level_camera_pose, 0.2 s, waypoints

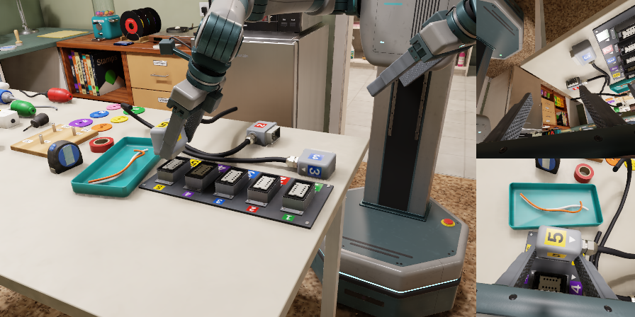R -143 350 802, -41 87 26, 44 -6 90, 72. L 293 235 799, -41 70 58, -81 1 -58, 90. Camera 436, -2 44 90, 100 4 0
R464587450459587526544494590072 L573559450459570558419501442090

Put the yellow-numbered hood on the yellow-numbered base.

R464588450458587526543494590062
